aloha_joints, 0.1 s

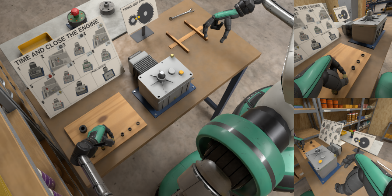R joints 9 56 -5 104 95 -70 -1, 427 -250 1107, -25 52 -82, 91 42 -1, 57, tips 15 11 124, 24 82 125, 6 83 126, -10 40 66, -22 39 59. L joints 1 60 -18 83 105 -54 -41, 392 343 921, -21 -36 -91, -86 51 0, 3, tips 15 -33 125, 16 -57 126, 7 -44 67, -10 -41 60, -21 -40 54. Torso joints 436. Base. Camera 5 471 1926, 39 -32 -87, -63 -78 0
[0.022, 1.041, -0.313, 1.449, 1.841, -0.949, -0.709, 0.03, 0.015, -0.033, 0.125, 0.016, -0.057, 0.126, 0.007, -0.044, 0.067, -0.010, -0.041, 0.060, -0.021, -0.040, 0.054, 0.161, 0.974, -0.080, 1.808, 1.654, -1.219, -0.016, 0.59, 0.015, 0.011, 0.124, 0.024, 0.082, 0.125, 0.006, 0.083, 0.126, -0.010, 0.040, 0.066, -0.022, 0.039, 0.059, 0.436, 0.000, 0.000, 0.000]

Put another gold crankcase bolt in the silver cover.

[0.016, 1.052, -0.306, 1.463, 1.844, -0.949, -0.699, 0.00, 0.015, -0.039, 0.123, 0.016, -0.052, 0.124, 0.007, -0.044, 0.067, -0.010, -0.041, 0.060, -0.021, -0.040, 0.055, 0.160, 0.974, -0.080, 1.809, 1.654, -1.219, -0.016, 0.59, 0.015, 0.011, 0.125, 0.024, 0.082, 0.125, 0.006, 0.083, 0.126, -0.010, 0.040, 0.065, -0.021, 0.040, 0.059, 0.436, 0.000, 0.000, 0.000]
